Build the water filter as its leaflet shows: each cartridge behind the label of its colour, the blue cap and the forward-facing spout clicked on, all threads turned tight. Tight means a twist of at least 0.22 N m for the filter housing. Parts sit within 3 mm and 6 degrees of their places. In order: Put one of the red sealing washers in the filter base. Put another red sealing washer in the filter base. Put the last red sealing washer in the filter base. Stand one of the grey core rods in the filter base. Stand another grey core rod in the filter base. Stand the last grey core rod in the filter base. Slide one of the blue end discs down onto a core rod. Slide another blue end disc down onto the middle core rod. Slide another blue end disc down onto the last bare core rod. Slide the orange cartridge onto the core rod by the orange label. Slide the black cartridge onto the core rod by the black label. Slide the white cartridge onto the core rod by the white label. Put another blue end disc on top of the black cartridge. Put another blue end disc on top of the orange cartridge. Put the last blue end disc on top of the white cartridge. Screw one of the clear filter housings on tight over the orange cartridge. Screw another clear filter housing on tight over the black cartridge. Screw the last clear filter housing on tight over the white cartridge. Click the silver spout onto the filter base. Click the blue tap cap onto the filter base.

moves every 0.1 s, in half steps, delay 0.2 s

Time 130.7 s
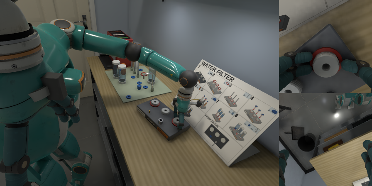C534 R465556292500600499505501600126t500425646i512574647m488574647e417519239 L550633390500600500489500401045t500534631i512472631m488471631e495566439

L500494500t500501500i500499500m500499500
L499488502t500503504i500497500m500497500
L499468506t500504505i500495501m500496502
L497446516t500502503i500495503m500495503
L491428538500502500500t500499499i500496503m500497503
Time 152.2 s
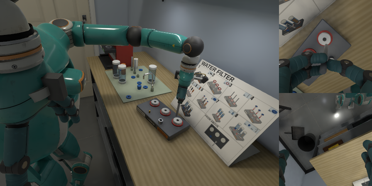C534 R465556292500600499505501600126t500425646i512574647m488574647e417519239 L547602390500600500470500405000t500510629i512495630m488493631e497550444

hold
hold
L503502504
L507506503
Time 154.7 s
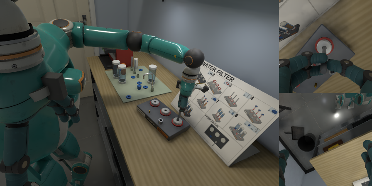C534 R465556292500600499505501600126t500425646i512574647m488574647e417519239 L550611389500600500470500405000t500510629i512495630m488493631e497554441

L500510500t500501500i500496501m500498500
L500512500t500503500i500494501m500496500
L500512500t500504501i500494501m500494500
L500510500t500504500i500493500m500493500
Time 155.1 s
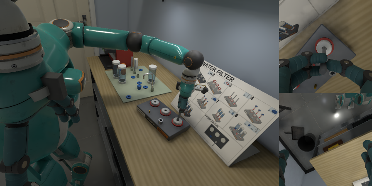C534 R465555292500600499505501600126t500425646i512574647m488574647e417519239 L550613389500600500470500405000t500510629i512494630m488493630e497555441

L500506500t500503500i500496500m500496500
L500504500t500506500i500493500m500493500
Lm500495500
Lt500504500
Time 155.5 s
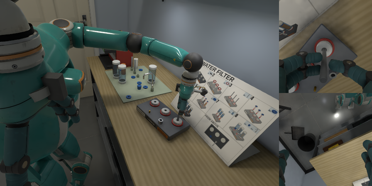C534 R465556292500600499505501600126t500425646i512574647m488574647e417519239 L550615389500600500470500405010t500514629i512487630m488486631e497556441

hold
hold
hold
hold
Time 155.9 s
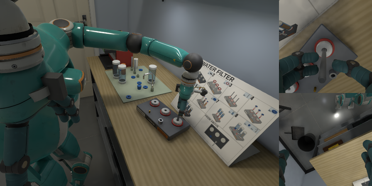C534 R465556292500600499505501600126t500425646i512574647m488574647e417519239 L550615389500600500470500405020t500519629i512482631m488482631e497556441

hold
hold
hold
hold
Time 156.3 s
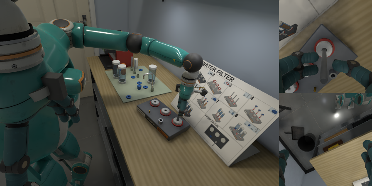C534 R465556292500600499505501600126t500425646i512574647m488574647e417519239 L550615389500600500470500405021t500519629i512481631m488481631e497556441

hold
hold
L500484500
L500468500
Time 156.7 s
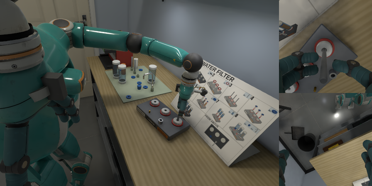C534 R465556292500600499505501600126t500425646i512574647m488574647e417519239 L550615389500600500470500405021t500519629i512481631m488481631e497556441

L500460500
L499460502
L497448507
L492436521
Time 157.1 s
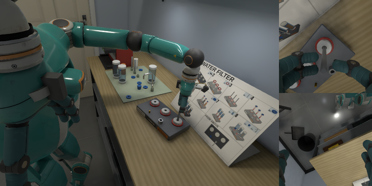C534 R465555292500600499505501600126t500425646i512574647m488574647e417519239 L550610389500600500470500405021t500519629i512481631m488481631e497553441

L481442551
L470452579
L461474601
L457486615
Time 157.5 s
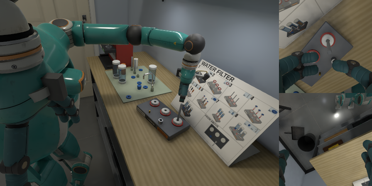C534 R465556291500600499505500600126t500425646i512574647m488574647e417519239 L548598394500600500470500405021t500519629i512481631m488481631e496547447

L455498618
L453502617
L453506617
L453506619
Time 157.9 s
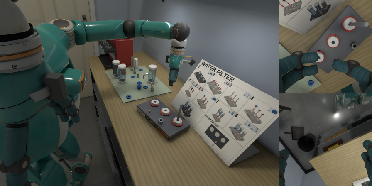C534 R465556292500600500505500600126t500425646i512574647m488574647e417519239 L539594418501600500470500405021t500519629i512481631m488481631e488546471

L455506618
L455504618
L455504618
L455506618500498500500
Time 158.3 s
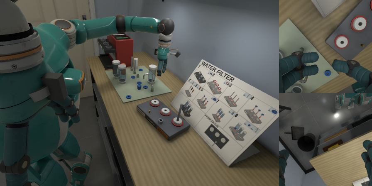C534 R465556292500600500505500600126t500425646i512574647m488574647e417519239 L529595443500600500470500405021t500519629i512481631m488481631e473545491

L453506617
L453504617
L455504618
L455506618
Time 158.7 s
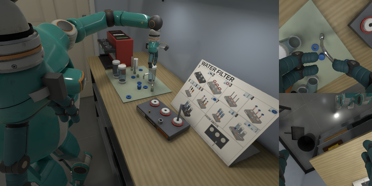C534 R465556292500600500505500600126t500425646i512574647m488574647e417519239 L519596468500600500471500404021t500519629i512481631m488481631e454540505

L455506618
L454506620
L453508617
L453514617
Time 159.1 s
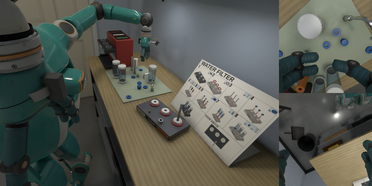C534 R465556292500600499505500600126t500425646i512574647m488574647e417519239 L509597494500600500471500404021t500519629i512481631m488481631e437532510

L459528606
L465542592
L475550561
L486548533
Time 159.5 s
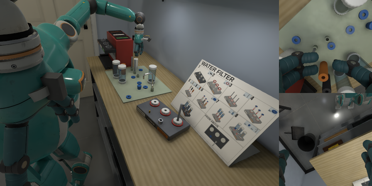C534 R465555292500600499505501600126t500425646i512574647m488574647e417519239 L500601518500600499471499404021t500519629i512481631m488481631e427526510

L494530513
L498510504
hold
L501500498
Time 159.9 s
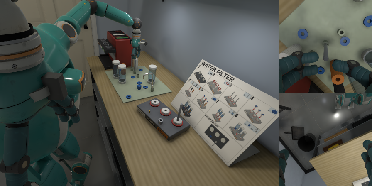C534 R465556292500600499505501600126t500425646i512574647m488574647e417519239 L496610527500600499471499404021t500519629i512481631m488481631e427527511

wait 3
L503500499
hold
hold
L500500500
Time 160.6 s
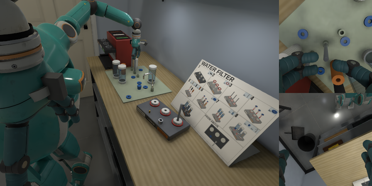C534 R465556292500600499505501600126t500425646i512574647m488574647e417519239 L496610527500600500471500404021t500519629i512481631m488481631e427528511

hold
L499510497
L496526494
L496538494
L498540499
L500530500
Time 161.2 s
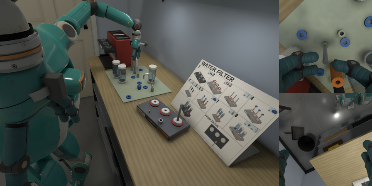C534 R465556292500600499505501600126t500425646i512574647m488574647e417519239 L496612526500600500471500404021t500519629i512481631m488481631e428528511

L500514500
hold
hold
Lt500494500i500505500m500505500
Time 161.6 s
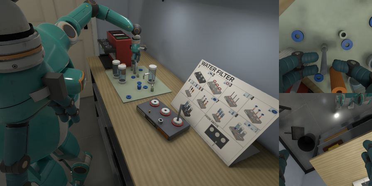C534 R465556292500600499505501600126t500425646i512574647m488574647e417519239 L496618526500600499471499404021t500519629i512481631m488481631e429531511

hold
Li500505500m500505500
Lt500497500i500505500m500505500
Lt500498500i500505500m500505500
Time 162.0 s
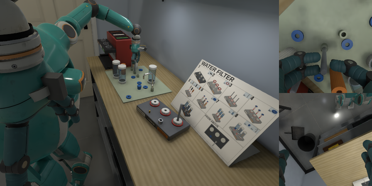C534 R465556292500600499505501600126t500425646i512574647m488574647e417519239 L496618526500600499471500404012t500515629i512485631m488485631e429530511

Lt500497500i500505500m500505500
Lt500497500i500505500m500505500
Lt500496500i500505500m500505500
Lt500501500i500502500m500501500
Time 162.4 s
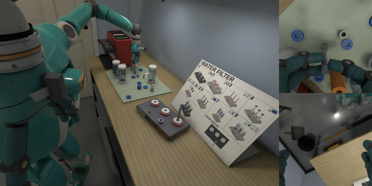C534 R465556292500600499505501600126t500425646i512574647m488574647e417519239 L496618526500600499471500404004t500512630i512490631m488491631e429530511

Lt500500499i500500499m500501499
L500498500
L500494500t500498499i500501499m500502499
L501488498
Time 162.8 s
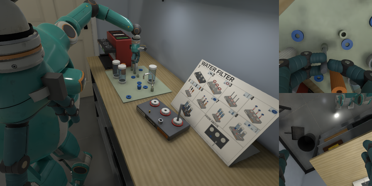C534 R465556292500600499505501600126t500425646i512574647m488574647e417519239 L496618526500600500471500404001t500511629i512493630m488492631e429530511

L501480498
L500472500
L502466501
L502472501
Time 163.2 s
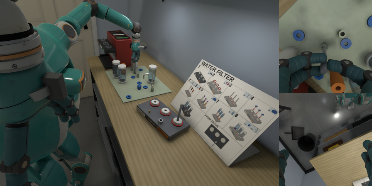C534 R465556292500600499505501600126t500425646i512574647m488574647e417519239 L496615526500600500471500404000t500510629i512494630m488493630e428529511

L500484500
hold
hold
hold
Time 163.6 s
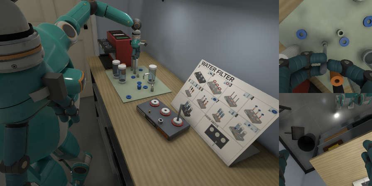C534 R465556292500600499505501600126t500425646i512574647m488574647e417519239 L496610526500600500471500404000t500510629i512494630m488493630e427527511

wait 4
L501474498
L502444492
L507420481
L511410468
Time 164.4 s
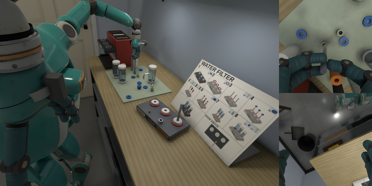C534 R465556292500600499505501600126t500425646i512574647m488574647e417519239 L496609526500600499471499404000t500510629i512494630m488493630e427527511

L517414450
L521422432
L528436413
L534448401
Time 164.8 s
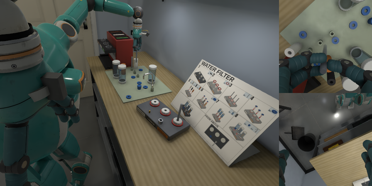C534 R465555292500600499505501600126t500425646i512574647m488574647e417519239 L498591519500600500471500404000t500510629i512494630m488493630e425523510

L536462391
L539474386e562532496
L540484382e571530489
L539492379e582530481
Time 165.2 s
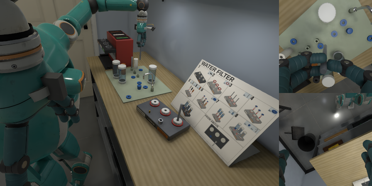C534 R465556292500600499505501600126t500425646i512574647m488574647e417519239 L505579498500600500471500404000t500510629i512494630m488493630e431527510

L538498381
L539504379
L539510379
L538508381
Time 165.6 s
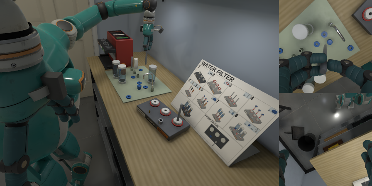C534 R465555292501600499505501600126t500425646i512574647m488574647e416519239 L513577473500600500471501404000t500510629i512494630m488493630e448533506

L538510381
L538514381e581508432
L538522381e574498427
L539528384e570506422
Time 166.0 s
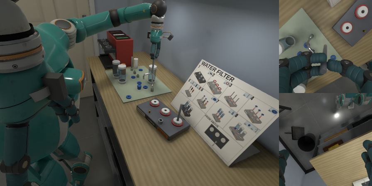C534 R465556292500600499505501600126t500425646i512574647m488574647e417519239 L522579448500600500471500404000t500510629i512494630m488493630e468540495

L537542389e564520422
L533552396
L527566415
L521574437
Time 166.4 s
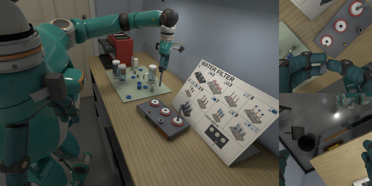C534 R465556292500600499505501600126t500425646i512574647m488574647e417519239 L530585423500600500471500404000t500510629i512494630m488493630e483541478

L513570464
L505556485
L502532496
hold
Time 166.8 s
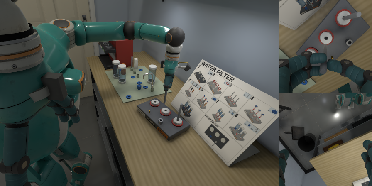C534 R465556292500600499505501600126t500425646i512574647m488574647e417519239 L535600408500600500471500404000t500510629i512494630m488493630e490549467

hold
L500500500500498500500
hold
hold
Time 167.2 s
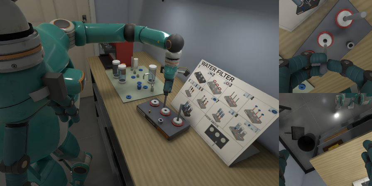C534 R465555292500600499505501600126t500425646i512574647m488574647e417519239 L535604408500600500471500404000t500510629i512494630m488493630e490551467

hold
L503500499
L508504497
L510506498
L509508500
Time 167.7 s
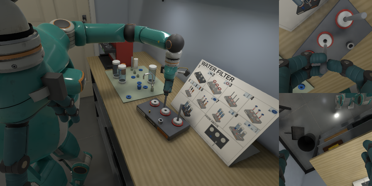C534 R465555292500600499505501600126t500425646i512574647m488574647e417519239 L536604408500600500472500404000t500510629i512494630m488493630e490551467

L506510501
L504512500
L503510499
L500510500
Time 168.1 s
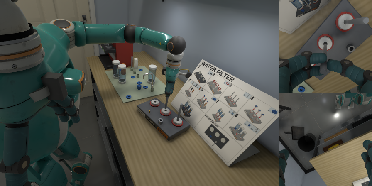C534 R465556292500600499505501600126t500425646i512574647m488574647e417519239 L537606408500600500472500404000t500510629i512494630m488493630e491552466

L500510500
L500512500
L501512498
L502510496
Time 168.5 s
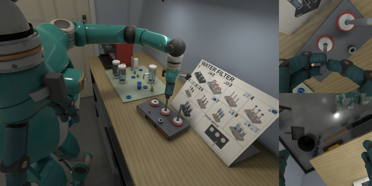C534 R465556292500600499505501600126t500425646i512574647m488574647e417519239 L537608408500600500472500404000t500510629i512494630m488493630e491553466

L503510495
L502510496
hold
L500502500
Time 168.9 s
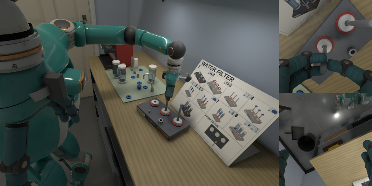C534 R465556292500600499505501600126t500425646i512574647m488574647e417519239 L538610407500600500472500404000t500510629i512494630m488493630e491554465

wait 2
L500504500
L500510500
L500512500i500500501
L500510500t500501500i500497500m500497500
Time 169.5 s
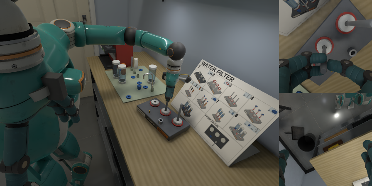C534 R465555292500600499505501600126t500425646i512574647m488574647e417519239 L538611407500600500472500404000t500510629i512494630m488493630e491555465

L500510500t500502500i500495500m500495500
L500512500t500504500i500494500m500494500
L500510500t500504501i500493501m500493501
L500508500t500504501m500496501
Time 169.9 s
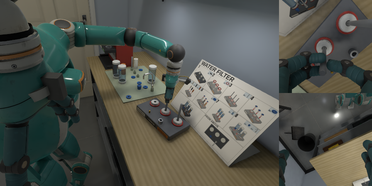C534 R465556292500600499505501600126t500425646i512574647m488574647e417519239 L538613407500600500472500404002t500511629i512492630m488491630e491556465

Lt500506500i500493500m500494500
Li500495500
Lt500504500
hold
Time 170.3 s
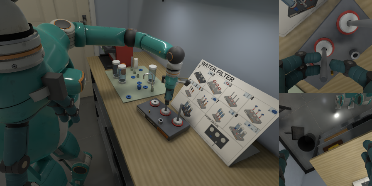C534 R465556292500600499505501600126t500425646i512574647m488574647e417519239 L538615407500600500472500404014t500516630i512485631m488485631e491557465

hold
hold
hold
L500484500
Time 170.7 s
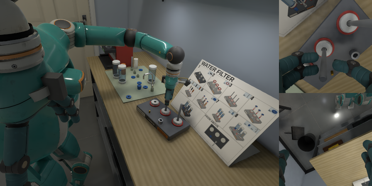C534 R465556292500600499505501600126t500425646i512574647m488574647e417519239 L538615407500600500472500404021t500520629i512481631m488482631e491557465

L500468500
L500460500
L499460502
L497450505
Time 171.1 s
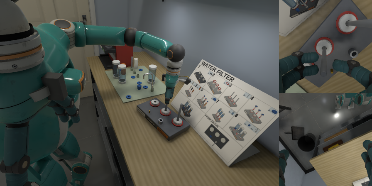C534 R465555292500600499505501600126t500425646i512574647m488574647e417519239 L538612407500600500472500404021t500520630i512481631m488482631e491555465

L495440515500496500500
L484442543500486500500
L475452572500478500500
L467468597499472502500
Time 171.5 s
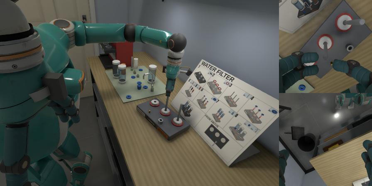C534 R465556292500600499505501600126t500425646i512574647m488574647e417519239 L537601408501600500473500404021t500520630i512481631m488482631e490550466

L463486611501468503500
L459496615501466503500
L459502615500466500500
L459504615500464500500
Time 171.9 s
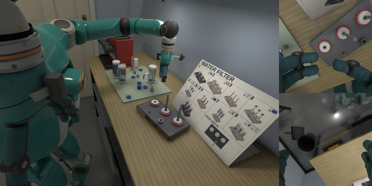C534 R465556292500600499505500600126t500425646i512574647m488574647e417519239 L531594427500600500492500400021t500520630i512481631m488482631e481545482

L459506615499464502500
L461506616499466502500
L461506616500466500500
L460504618502466501500
